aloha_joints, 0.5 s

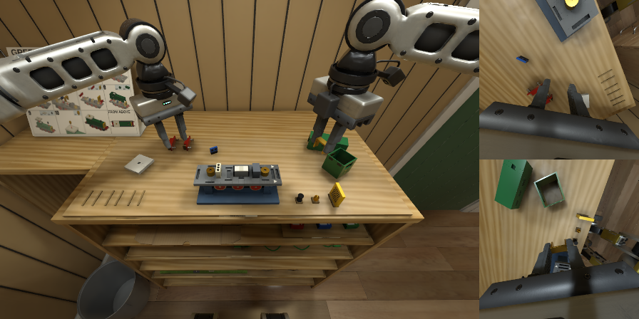R joints 103 46 -91 106 101 -96 -54, 424 -182 146, 0 0 -100, -91 -41 0, 29. L joints 90 37 -81 92 91 -99 -82, 477 164 112, -1 -1 -100, -68 74 0, 35. Torso joints 398. Base. Head 0 45. Camera 121 0 393, 71 0 -71, 0 -100 0
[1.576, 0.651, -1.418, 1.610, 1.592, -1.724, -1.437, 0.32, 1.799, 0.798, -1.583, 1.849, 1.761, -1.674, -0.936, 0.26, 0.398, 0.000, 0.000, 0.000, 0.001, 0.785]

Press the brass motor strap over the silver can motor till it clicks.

[1.559, 0.681, -1.431, 1.469, 1.553, -1.704, -1.865, 0.32, 1.790, 0.407, -1.591, 1.794, 1.780, -1.591, -0.237, 0.16, 0.398, 0.000, 0.000, 0.000, 0.001, 0.785]
